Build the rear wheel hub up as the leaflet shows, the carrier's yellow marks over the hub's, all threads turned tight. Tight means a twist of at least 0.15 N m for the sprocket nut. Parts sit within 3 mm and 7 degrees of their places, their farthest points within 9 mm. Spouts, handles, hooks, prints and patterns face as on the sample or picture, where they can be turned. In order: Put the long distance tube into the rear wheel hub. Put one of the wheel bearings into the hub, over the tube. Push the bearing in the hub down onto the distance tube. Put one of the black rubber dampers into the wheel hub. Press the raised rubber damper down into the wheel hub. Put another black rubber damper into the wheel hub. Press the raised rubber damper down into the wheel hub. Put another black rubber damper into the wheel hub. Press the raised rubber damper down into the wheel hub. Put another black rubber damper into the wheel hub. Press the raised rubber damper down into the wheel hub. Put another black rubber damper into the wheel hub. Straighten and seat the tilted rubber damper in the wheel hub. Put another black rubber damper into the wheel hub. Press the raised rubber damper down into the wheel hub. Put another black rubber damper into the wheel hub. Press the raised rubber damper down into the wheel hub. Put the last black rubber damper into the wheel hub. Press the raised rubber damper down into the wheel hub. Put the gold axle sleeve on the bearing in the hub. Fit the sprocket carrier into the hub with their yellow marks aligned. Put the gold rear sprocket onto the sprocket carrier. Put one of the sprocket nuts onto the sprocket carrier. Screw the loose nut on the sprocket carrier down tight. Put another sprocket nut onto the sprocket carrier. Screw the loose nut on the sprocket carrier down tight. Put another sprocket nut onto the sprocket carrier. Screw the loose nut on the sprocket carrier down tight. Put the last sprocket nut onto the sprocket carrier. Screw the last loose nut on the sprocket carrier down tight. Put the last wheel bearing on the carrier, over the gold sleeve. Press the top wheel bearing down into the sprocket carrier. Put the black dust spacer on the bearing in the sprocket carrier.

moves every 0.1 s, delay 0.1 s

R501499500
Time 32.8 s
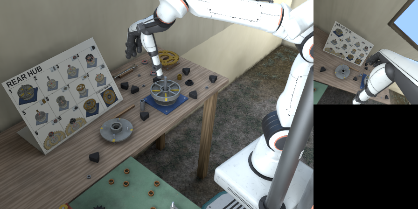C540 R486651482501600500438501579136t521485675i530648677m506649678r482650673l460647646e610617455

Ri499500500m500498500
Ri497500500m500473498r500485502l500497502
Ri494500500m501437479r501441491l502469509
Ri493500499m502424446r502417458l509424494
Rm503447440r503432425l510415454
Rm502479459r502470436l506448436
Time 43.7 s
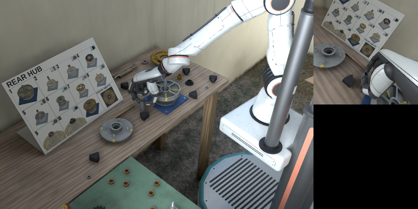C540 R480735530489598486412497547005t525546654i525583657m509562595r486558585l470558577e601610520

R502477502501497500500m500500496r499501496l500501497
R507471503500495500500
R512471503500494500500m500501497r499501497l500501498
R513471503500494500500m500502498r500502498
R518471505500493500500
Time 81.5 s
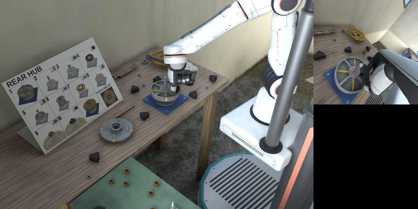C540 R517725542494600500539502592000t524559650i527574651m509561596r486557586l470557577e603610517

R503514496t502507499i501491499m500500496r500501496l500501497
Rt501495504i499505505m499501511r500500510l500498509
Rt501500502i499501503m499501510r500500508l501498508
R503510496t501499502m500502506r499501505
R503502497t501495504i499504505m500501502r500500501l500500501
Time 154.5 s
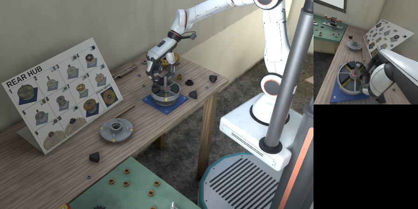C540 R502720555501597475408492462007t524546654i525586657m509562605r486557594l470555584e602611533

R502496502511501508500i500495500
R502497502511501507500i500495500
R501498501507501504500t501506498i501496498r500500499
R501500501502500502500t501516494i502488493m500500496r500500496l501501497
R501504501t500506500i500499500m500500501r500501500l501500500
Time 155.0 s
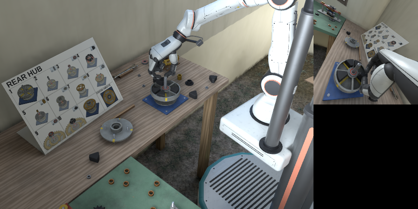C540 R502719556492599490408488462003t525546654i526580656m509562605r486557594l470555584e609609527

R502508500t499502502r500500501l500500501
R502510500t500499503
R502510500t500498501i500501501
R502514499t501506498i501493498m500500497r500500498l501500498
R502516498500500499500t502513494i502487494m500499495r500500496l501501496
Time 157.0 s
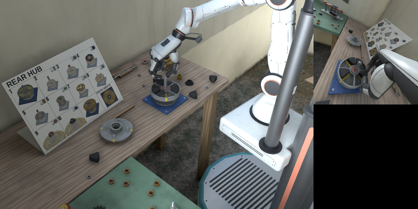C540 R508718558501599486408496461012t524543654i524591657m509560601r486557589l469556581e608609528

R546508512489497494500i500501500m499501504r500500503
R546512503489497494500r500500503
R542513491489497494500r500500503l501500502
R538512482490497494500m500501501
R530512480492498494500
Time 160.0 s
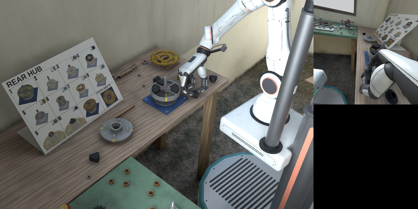C540 R541738549512590459409493458009t525543654i526583656m509562594r486558584l470558576e606611537

R493465499500492498500
R491456500500488498500m500501497r499502498l500501498
R485452501500486499500
R479454501500486500500
R470458501499486500500t501506498m500501499r500502499
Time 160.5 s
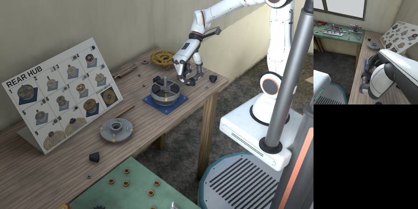C540 R534716550521591464420495440009t525544654i526585656m509563589r486560580l469559573e607610532

R463464502498486500500
R457471502498486500500
R454477502499486500500
R452482502499486500500
R452487502499486501500
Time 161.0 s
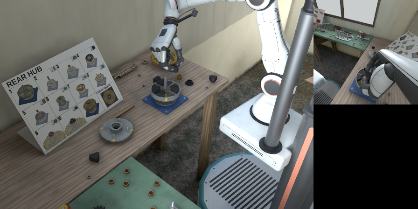C540 R514702551530590469437495423009t525544654i526585656m509564589r486561579l469559572e594615539

R462506501499487501500
R473524501499488501500
R485532500499490501500
R494530500499491501500
R499523500500493501500
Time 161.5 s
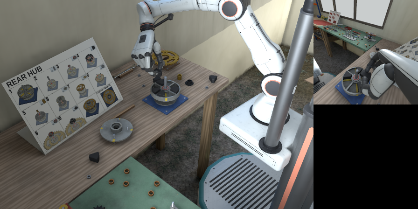C540 R498713552536590476458493410009t525544654i526585656m509564589r486561579l469559572e570630548

R500516500500496501500
R501508499
hold
hold
hold
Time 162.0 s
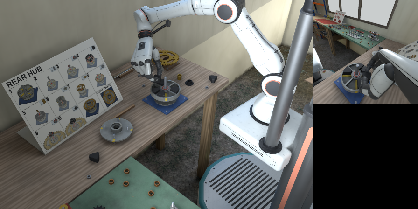C540 R498717552537590477461492408009t525544654i526585656m509564589r486561579l469559572e568632549

R501504499500501501500
R501508497500503501500
R502509496500503500500
R502507497500503501500
R501507499t500507498i501492496
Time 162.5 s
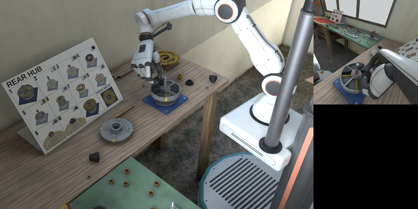C540 R498721550535590476458492410008t525545654i526585656m509564589r486561579l469559572e569631549

R502506500t500505499i501494498
R502504500t500502500i500498500
Rt500499500i500501500
Rt500498500i500502500
Rt500497500i500503500
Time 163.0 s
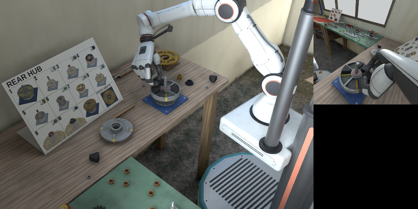C540 R498723550534591475457492410008t525545653i526585656m509564589r486561579l469559572e569631549

hold
Rt500499500
Rt500501500
Ri499501501
hold
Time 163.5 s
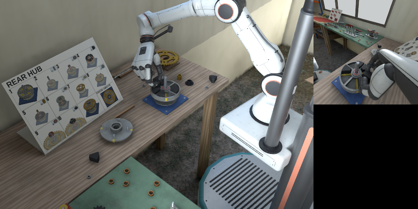C540 R498723550534591475457492410012t525543654i526587656m509564589r486561579l469559572e569631549

hold
Ri500500501
R501497500502500501500r501500500l499500500
R502493499505499505500
R503489498508498508500t499505501m500498517r500496514l501496512
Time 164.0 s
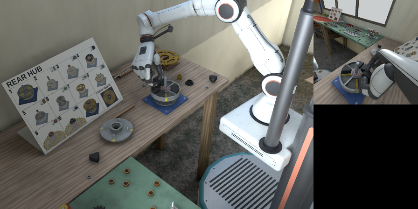C540 R498722550532592479458494410012t525543654i525588657m509564589r487561579l468559572e571629548

R503489497510498509500
R500492496510499510500
R498495496509499510500t500503500l501500503
R497497496510498510500
R497498495510498510500t500502500
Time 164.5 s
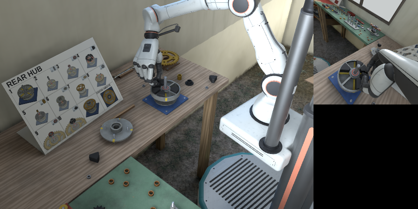C540 R496720550515599497461503408004t524549654i525588657m509562605r486557593l470555585e581620539

R498499496507498508500t500503500
R499499498
R501501499t500503500
R502505500500500501500
R502509501t500502498i500494498m500500499r500500499l500500499
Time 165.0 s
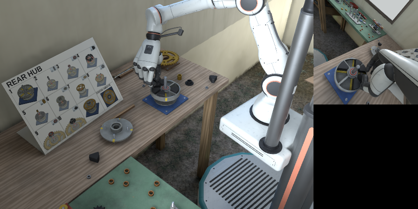C540 R495721549508600504462507408000t524553654i525588657m509562605r486557593l470555585e584618536

R502510500t500499500i500497499m500500501r500500501l501500500
R503513500t500500502i500495500m500500501l501500500
R503515500t500499503i500496501r500500501l500500501
R503517500
R503519500498500500500i500495500
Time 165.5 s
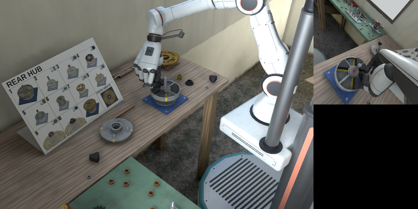C540 R495722549507600504462506408000t524556650i525584657m509561606r486557594l470555585e584618536

R504521502497500500500
R504523502497500499500t500495504i500499499l500500499
R504523502498499499500t502503502i502491496m500500497r500500497l501501497
R504523502t502511499i503483492m500499495r500500496l501501496
Rt503515498i504479490r500500496l501501496
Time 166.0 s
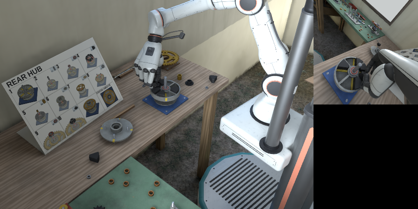C540 R494723549505600500461502408000t524555647i526583654m509561603r486557592l470556582e584618538

Rm500500495r500500496l501501496
Ri503485494m500500495r500500496l501501497
R505515500t502510499i502490497m500500498
R505503500t501502503i500499502m500500503r500500502l501499502
R503493500498499498500t500491506i498509505m500499505r499501505l500499505
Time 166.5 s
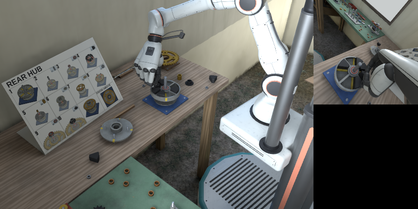C540 R495723549506600500461503408000t525559648i528575651m509561598r486557587l471557579e584618538

R500485501496499496500t499487506i497513505m500501507r499500506l500499506
R495480503494498494500m500500503r500500503l500500503
R492483504492497491500t499489502i498510501m500501502r500500502l500499502
R493490504493498492500t499489503i498510501m499501501r500500501
R497496502496499496500t500491502
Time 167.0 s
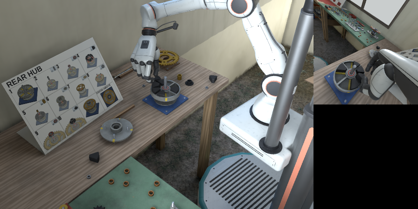C540 R492715550518598490464497407015t524541655i524593656m509561604r486557594l470555585e576624543

Rt500496500
hold
hold
R506504498500500499500t500502500i500498500
R511509496499500498500t500502500
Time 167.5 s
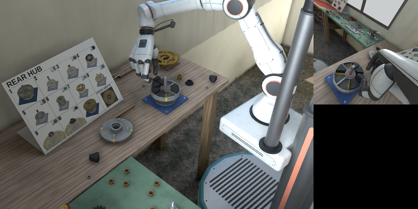C540 R493716550519598489465496407021t524537655i524597657m508562605r486557594l470555585e575624543

R513510496499500498500
R512509497499500498500
R508509498
R504509499
R501509500
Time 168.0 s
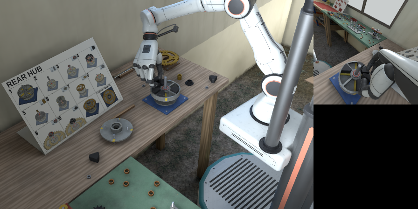C540 R498722548522597487465496407019t524538655i524595657m508562605r486557594l470555585e576624543

R501507500
R501504500
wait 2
Rt500501500i501497499
Rt500503500i501494499
Ri501495500
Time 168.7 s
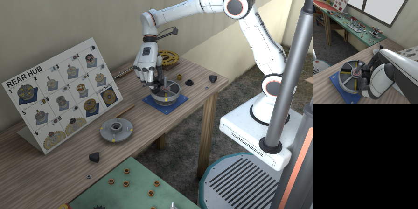C540 R497723549522597488465496407018t524539654i524594656m508562605r486557594l470555585e575625543

Rt500503500i500495500
Rt500503500i500495500
Rt500503500i500498500
Rt500504500i500500499
Rt500504500
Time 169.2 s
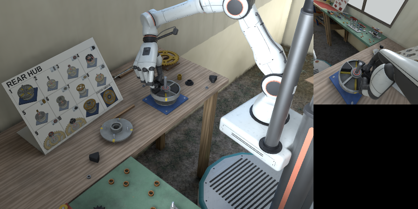C540 R497724549522597488465496407011t525543654i525590656m508562605r486557594l470555585e575625543

Rt500504500
Rt500504500
R502500499
Rt500503500
hold
Rt500503500
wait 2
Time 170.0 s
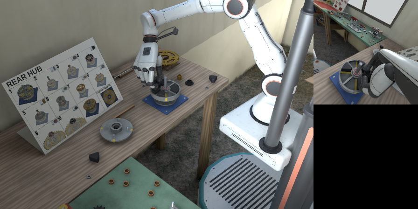C540 R498724549522597488465496407006t525548654i525590656m508562605r486557594l470555585e575625543

Rt500499500i500499500
Rt499501499i500497499m500500498r500500498l500501498
Rm501500496r500500496l501501497
Rt500502499i500497499m501500496r500500496l501500496
Rt500503499i500497499m500500496r500500496l501501496
Ri501496499m500500496r500501496
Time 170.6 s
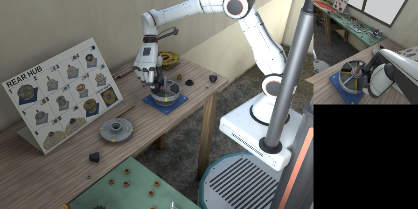C540 R498724548522597488465496407006t525548654i525589656m509562601r486557590l470556581e575625543

Rt500504499m500500496l500501497
Rt500505498i501495498m500501496r500501497l500501497
Rt500506498i500494498m500501497r500501497
Ri501493497m500501497r500501497l500501498
R501498500t500507497r499501497l500500498
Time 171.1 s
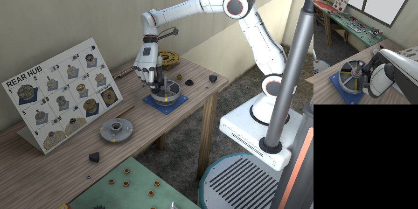C540 R498724548522597488465496407006t525548654i525588656m509563595r486558585l470558577e575625543

R501497500t501508497i502492497m500500498r499501498l500500498
R502496500497502504500m500500498r499502498
R502496500493504507500t500509497i501491496r500502498l501501499
R502497500492505509500t500510496i501490495m500501498l501501499
R502498500492504509500t501510496m500501498r500501498l500501498
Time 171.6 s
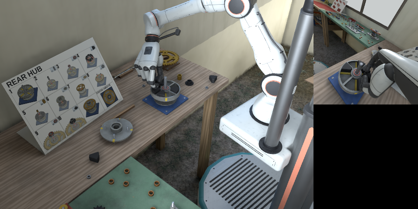C540 R498723548517597483462490408005t525549654i525587657m509563592r485560582l469558574e577624544

R501498500495503506500i502489494
Rm500500499
Rm500500499
hold
R500497498499500500500
R501497498498500500500
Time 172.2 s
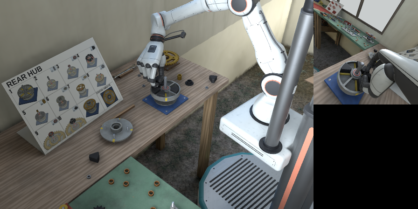C540 R498723548508597475460480411005t525549654i525587658m509564589r486561580l469559572e580623545

R501497497497500501500
R501497497496500502500
R502498497496500502500
Rt500509497r500500499
hold
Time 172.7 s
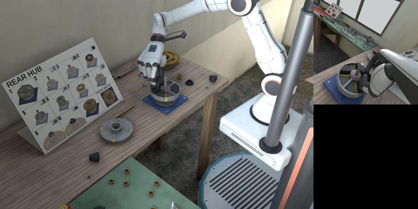C540 R498722547506595470460475412000t526552653i526582654m509564589r486561580l469559572e580623546

Ri501494498
hold
R501499500t499509496i501493497
hold
hold
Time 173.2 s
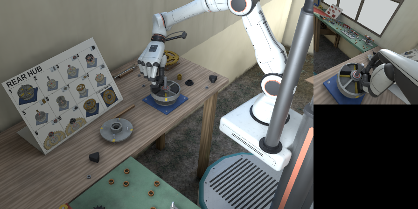C540 R498722547506595470460475412000t526553654i526582655m509564589r486561579l469559572e580623546

hold
R501499500
hold
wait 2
Rt500509496i501492497
Rt500504498i501496499
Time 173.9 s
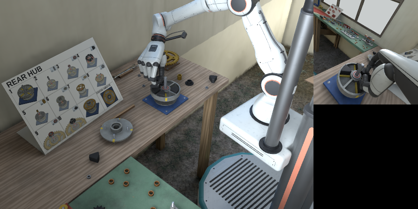C540 R498722547506595470460475412000t526553654i526582655m509564589r486561579l469559572e580623546

Rt500499500i500500499
Ri500501500
Rt500498500i500502500
Rt500497500i500503500
Rt499494500i499505500m500499504r500499502l500499502
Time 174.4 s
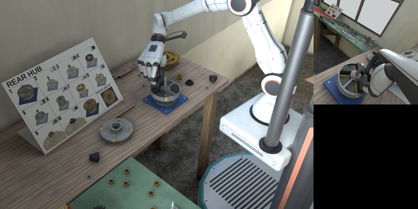C540 R498722547506595470460475412003t526550654i526584655m509564589r486561579l469559572e580623546

Ri499503501m500498507r500500504l500500504
Ri499502501m500499508r500498505l500499505
Rt500498500i500501501m500500509r500495506l502496506
Rt500500501i500500501m500500508r500496506l502497507
R501496499t500497500i500503500m500499505r500498505l501499505
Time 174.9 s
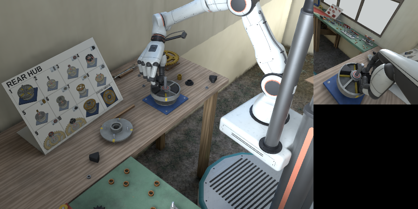C540 R498722547506595470460475412009t525545654i525588657m509562602r486556588l470555580e580623546

R501493499t500499500i499500500m500500503l500501504
R498490501503499498500t499494500i499505500m499500502r500500503l500500502
R493488503508497495500t499493500i499507500r500501502
R490488503512496493500m500500501r500501502
R491490503512496492500r500501502l501500501
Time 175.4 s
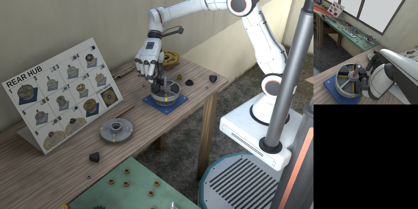C540 R495717549513597481462487408020t524538654i524596657m509562605r486556592l469556584e578623544

R494492502509497494500
hold
R501498500
hold
Rt501503500i500499500
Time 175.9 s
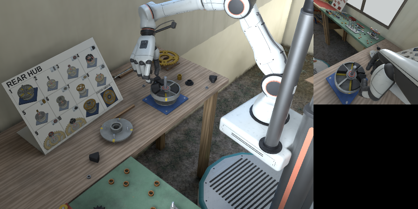C540 R494716550519598489464496407021t523537654i524597657m509562605r486557594l470556585e576624543

R501501499498500497500
R502503499495500492500t501505499i501497499m500500499r500500499l500500499
R501504500494501489500t500502500i500497500m500500501r500501500
R501505500493502488500t500499500i500499500m499500500
R501505499493502488500t500501499i500497499m500500498r500500498l500500498
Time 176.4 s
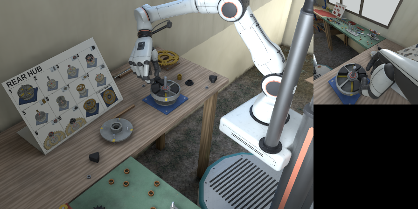C540 R494717549533592481462494408016t524541654i524594656m509562605r486557594l470556584e569630547

R502505499493501488500t500498500i500499500m500500501r500499500l500500501
R502505499493501488500t500501500i500497500m500500499r500500499l501500500
R502505499493502488500t500500501i500499501m500500502r500500501l500500501
R502506499495501491500t500502500i500498499m500501500
R502507500t500501500i500501500m500500501
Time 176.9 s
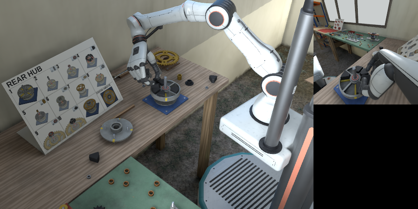C540 R496720548550581469458491409015t524541654i524592656m509562605r486557593l470556584e560641552

R501508499499500499500i500501500
R501508500i500500501
R501506500
hold
hold
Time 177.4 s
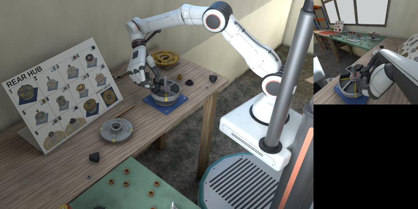C540 R496723548551580469458491410014t525542654i524592657m509561605r486557593l469556584e559643553

Rt499502501i500496500
Rt500504501i501494500
hold
Rt500504500i501494499
Rt499503500i500494500
Rt499499499i500498499
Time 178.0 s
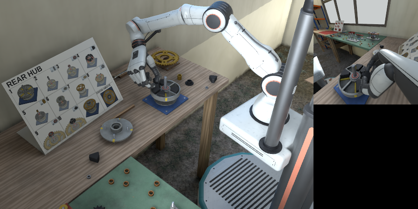C540 R496723548551580469458491410008t525545655i525586657m509561605r486557593l469556584e559643553

Rt499501498i500497497m500500498r500500499l501500499
R502501500t500504497i501495496m500499495r500500496l501501496
Ri501496498
Ri501495498m500500495r500500496l501501496
Rm500500495r500500496l501501497
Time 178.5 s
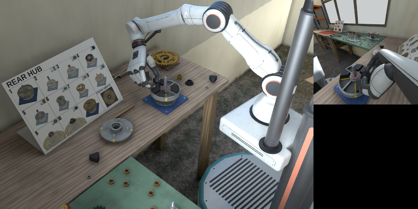C540 R496723548551580469458491410008t525544654i525586657m509561600r486557590l470557581e559643553

Rt500506499i501493498r500500496l501501497
Rm500500496r500501496l500501497
R501499500i501493497m500500496r499501496l500500497
R502496500m500500496r499501496l500501497
R502493501m500501497r499501497l500501497
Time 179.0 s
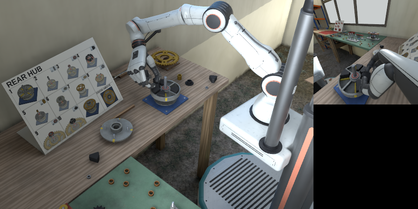C540 R496723548551580469458491409008t525544655i525585657m509561593r486558583l470558576e559643553

R501490501t500505498i501494497m500502498r500502498l500501497
R501489501i500497499m500502498r500502498l500501498
R501490501t500501499i500501500m500502500r500502499l501500500
R501492502t500501500i500499501m500500502r500501501l501499502
R501495501t500501500i500498500m500500503r500500503l501499503
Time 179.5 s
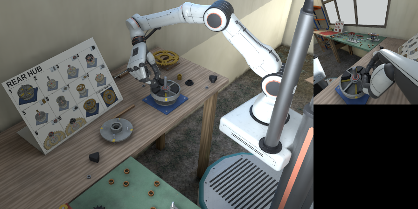C540 R496719548551580468458491410003t525548653i526582655m509563590r486560580l469559573e560642552

Rt500502500i500497499r500500502
Rt499505501i500497501m500499513r500497512l501497510
Ri500497501
Rt500504501i500496501l500498507
Rt501504500i501495500
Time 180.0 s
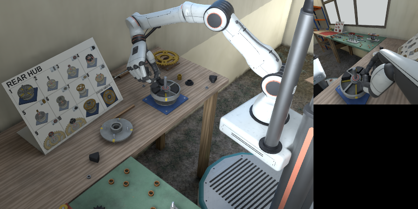C540 R496718549551580468458491410000t524553655i526578657m509561604r486557593l470555584e560642552

Rt500504500
Rt500504500
Rt500504500
R501498500t500501499i500497499m500500499r500500499l501500499
Rt500501498i500496498m500500496r500501496l501501497
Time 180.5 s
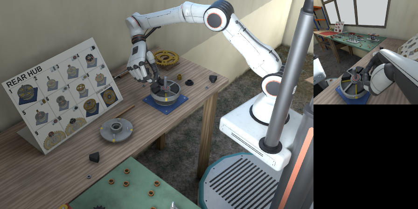C540 R496718549551580468458491410000t524557655i527575658m509562605r486557594l470555584e560642552

Rt500502498m500500495r500500496l501501496
Rm500500496r500500496l500500496
R501499500501500502500t500501499i500499499l500500498
R500497500504499506500t500494501i499508500m500500501r499500500l500500501
R499494500506499510500t500484502i498518500m499500503r500500503l500500502
